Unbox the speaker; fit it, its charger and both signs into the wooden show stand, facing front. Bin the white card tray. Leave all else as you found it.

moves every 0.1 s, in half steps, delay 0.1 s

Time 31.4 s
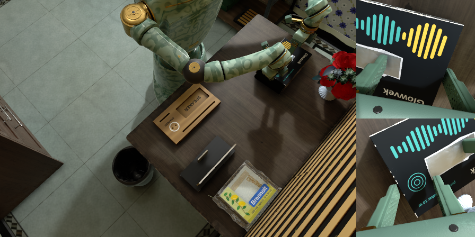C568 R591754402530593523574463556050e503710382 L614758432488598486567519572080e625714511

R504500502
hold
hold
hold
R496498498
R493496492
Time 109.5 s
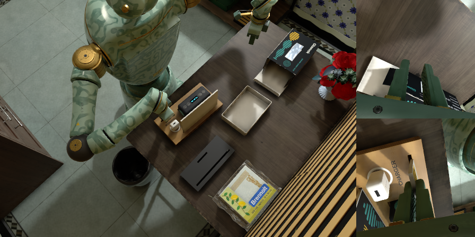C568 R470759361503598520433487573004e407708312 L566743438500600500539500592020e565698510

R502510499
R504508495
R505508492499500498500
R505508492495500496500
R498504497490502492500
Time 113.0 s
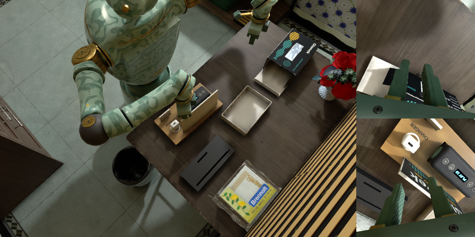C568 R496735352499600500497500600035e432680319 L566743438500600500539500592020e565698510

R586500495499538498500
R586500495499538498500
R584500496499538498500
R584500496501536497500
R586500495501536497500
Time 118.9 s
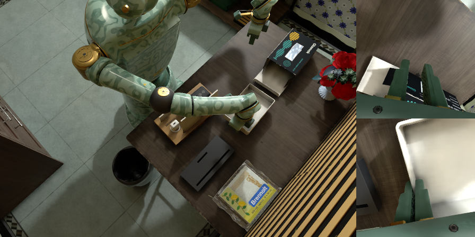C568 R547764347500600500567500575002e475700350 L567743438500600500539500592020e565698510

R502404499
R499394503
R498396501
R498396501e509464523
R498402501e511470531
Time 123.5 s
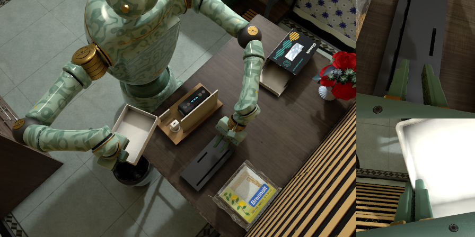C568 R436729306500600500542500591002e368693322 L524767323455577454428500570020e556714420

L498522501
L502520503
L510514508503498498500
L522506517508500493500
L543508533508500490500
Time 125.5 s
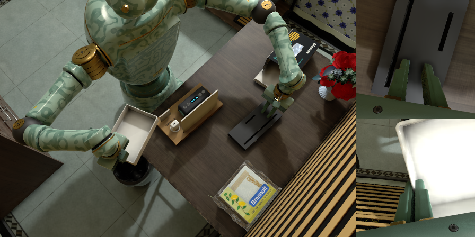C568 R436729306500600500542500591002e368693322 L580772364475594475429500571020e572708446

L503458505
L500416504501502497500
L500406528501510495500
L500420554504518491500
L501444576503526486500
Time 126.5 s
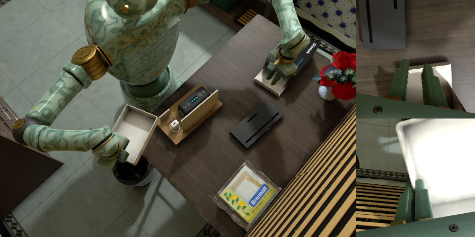C568 R436729306500600500542500591002e368693322 L581745395489598486460508591020e575694473

L502472597506534483500
L501472595506534483500
L504472596506534483500
L504472596507532484500
L503472594507532484500
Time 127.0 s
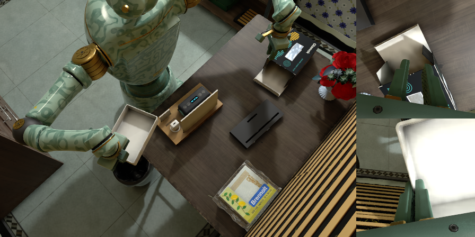C568 R436729306500600500542500591002e368693322 L582738420502600492490508599020e571693495

L503470594506534483500
L504470596506534483500
L503470594506534483500
L503470594506534483500
L501474588506532483500
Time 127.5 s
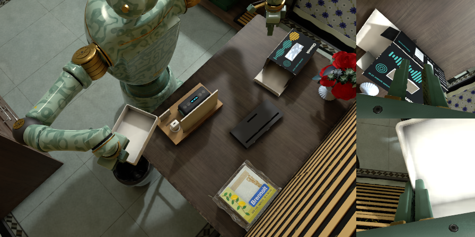C568 R436729306500600500542500591002e368693322 L583730444516598493522504597020e561698516

L501484556505520490500
L501494521
hold
hold
B500500499
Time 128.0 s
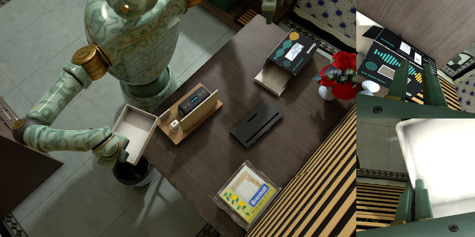C568 R436729306500600500542500591002e368693322 L583728451520598493531500595020e558700521

B496501492
B490503478
B483505463
B477507449
B472509439
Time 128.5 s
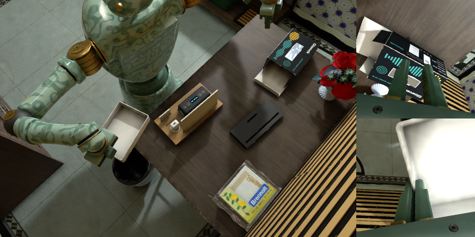C568 R419729313500600500551500586002e353693336 L579728442519598492540500592020e561700514

B468510432
B467510428
B468510429
B470510433
B473509441
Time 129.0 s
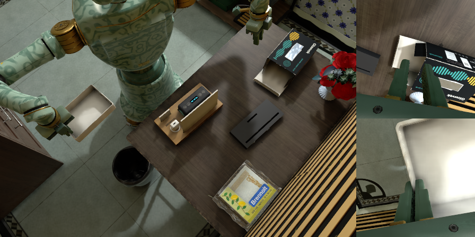C568 R377729338500600500571500570002e319693377 L565728422516598487562500578020e566700495

B478507452
B484504466
B491502481
hold
hold
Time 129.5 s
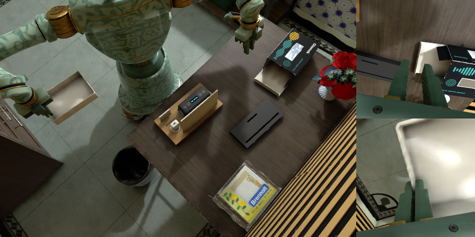C568 R361729352500600500579500562002e308693397 L558728414515598485571500571020e567700487

hold
hold
hold
hold
R500500500
R500510500e500514496 L500510500e500506500
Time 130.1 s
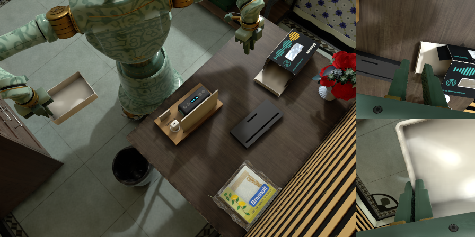C568 R362729351500600500579500562002e309693396 L558728414515598485570500571020e567700487

R500526500e500534493 L499526498e501520497
R501542497503500501500e497544490 L501542497501500502500e502530499
R501544497e498544492 L501546497e498530501
R500536500e496538493 L500538500e498524504
R499530503e497536495 L499530503500500500500e496518505
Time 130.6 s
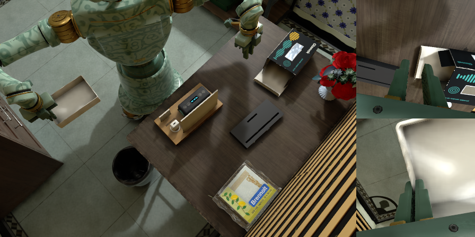C568 R362738351500600501579499562002e308703394 L558737413514598486570500571020e567706488

R500528500e499538494 L499528503e494510506
R500530500e499538494 L500530500e493502511
R499536503e497544495 L500536500e489498513
R499540503e497550495 L499540503e484490516
R499538503e497550495 L499536503e476470522
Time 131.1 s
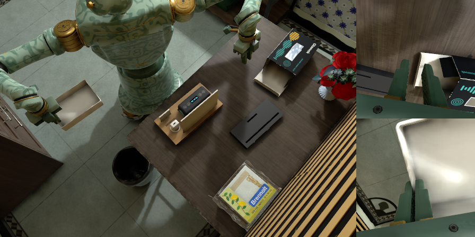C568 R362747351500600501579500562002e308715393 L558746414514598486570500571020e565707491

R499526503499500498500e499546494 L499526503e462446523
R499510503e499532494 L498510504497500499500e453426519
R499500503 Le465444512
hold
hold
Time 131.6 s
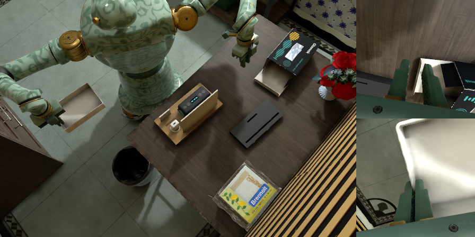C568 R362752351500600500579500562002e307722392 L558750414515598485571500571020e556694494

hold
R516532484489488504500
R533564469478478506500
R542576461474474507500
R542576461471472506500
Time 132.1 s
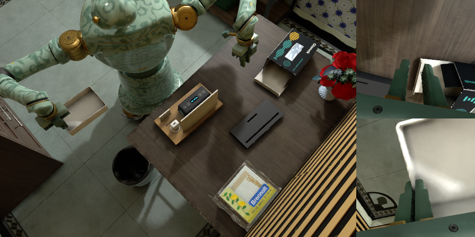C568 R366761347497600490572509569002e309725389 L558750414515598485570500571020e557694494

R542574461471472506500
R542574461472472508500
R542574461474472507500
R545574462474472507500
R545574462472472508500
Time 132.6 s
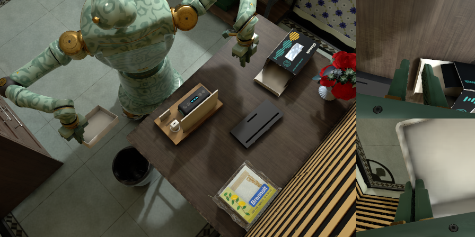C568 R377781336496594466552531580002e314735383 L558750414515598485570500571020e557695494

R543574463471472506500
R543574467471472506500
R544574469472472508500
R546576472472472508500
R545576478474472507500e526548496
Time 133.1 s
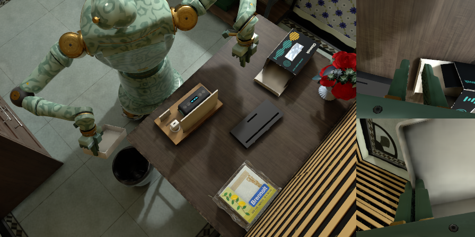C568 R389801327501582443528554579002e320749380 L558750414515598485570500571020e557695494

R544576483474472507500e527546498
R543576486472472508500e528550500
R543580490472472508500e530554503
R544580495472472508500e533552504
R544578499474472507500
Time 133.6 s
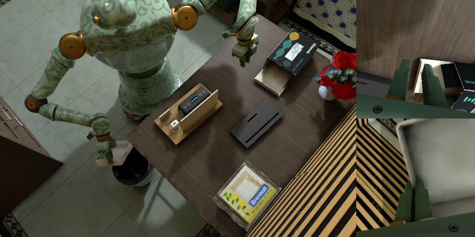C568 R400822322513566426505574567002e328762380 L558750414515598485570500571020e557694494

R545580501474472507500
R543586502475472508500
R540592504476474507500
R529592506483480506500e553550510
R517590506489488504500e552544509
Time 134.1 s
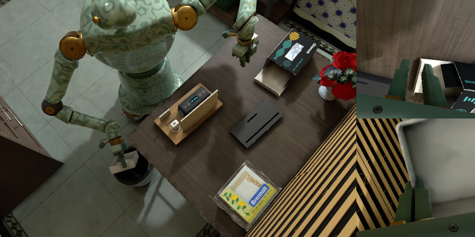C568 R411845322528549418486587548002e340777382 L558750414515598485570500571020e557694494

R508590505e554542512
R500590504e556542515
R499582503500500500500e556538515
R499576505e557534517
R499572505
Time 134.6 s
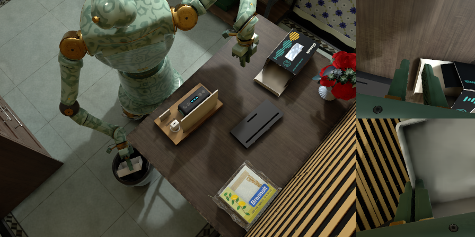C568 R412868323530546417484589543002e356787386 L558750414515598485570500571020e557694494

R498564504
R499538503
hold
R498500501
hold
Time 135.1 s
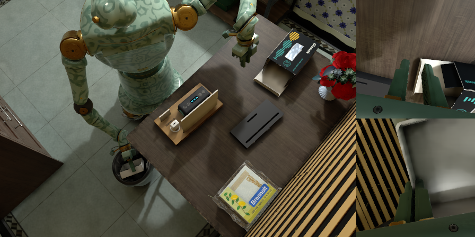C568 R412879324530547417484588544002e364791389 L558750414515598485570500571020e557694494

R500498500500500500528
R500498500
hold
hold
R498500501503500501500
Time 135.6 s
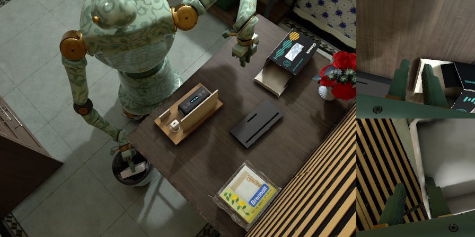C568 R412879323530547417484588544030e364791389 L558750414515598485570500571020e557694494

R494504513515500505500
R489510525528500511500
R488512531536500513500
R489512532538500512500e472470468
R489512532536500513500
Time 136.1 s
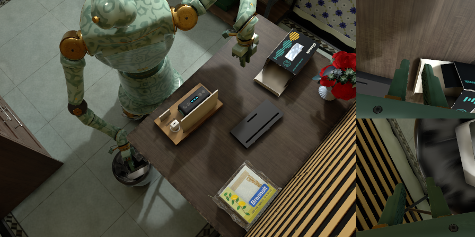C568 R410881328526563426478578559030e358788387 L558750414515598485570500571020e557694494

R487510533536500513500
R488496535535500512500
R485480537531500512500
R486458534519498508500
R486438532508500502540
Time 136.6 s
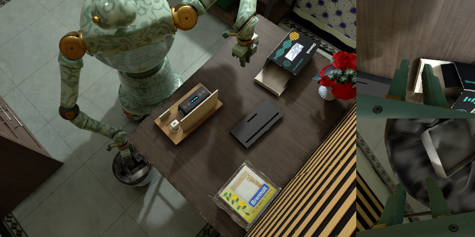C568 R407880338517586451470552580030e350777377 L558750414515598485570500571020e557694494

R481426530503500501540e444456489
R474420527501500502540
R458416527501500502524
R443412525
R433410524500500500500
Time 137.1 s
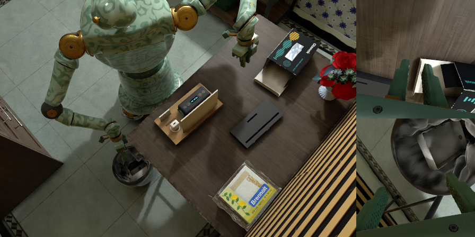C568 R399859346517587454469549582090e332763377 L558751414515598485570500571020e557694494

R431412525503502501500
R433412524
R436418522503500501500
R459448513
hold
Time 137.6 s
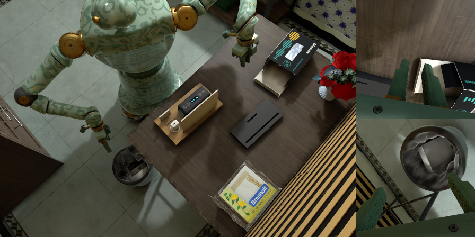C568 R382837353516588456469547583090e314747387 L558750414515598485570500571020e557694494

R497498499
hold
hold
hold
hold
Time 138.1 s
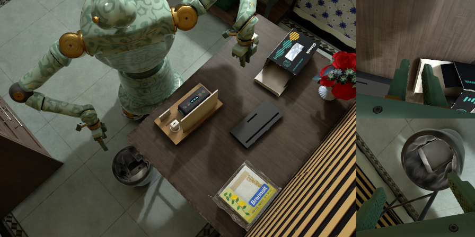C568 R382836353516588456469547583090e314746387 L558750414515598485570500571020e557694494

hold
hold
hold
hold
hold
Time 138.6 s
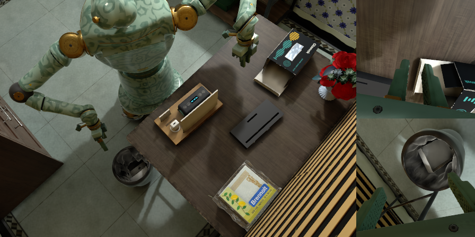C568 R382836353516588456469547583090e314746387 L558750414515598485570500571020e557694494

hold
hold
hold
hold
hold
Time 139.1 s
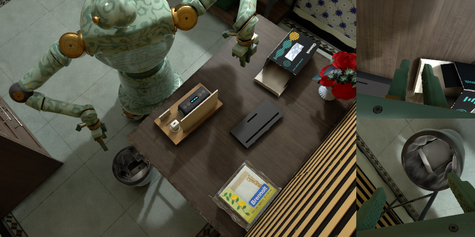C568 R382836353516588456469547583090e314746387 L558750414515598485570500571020e557694494

done
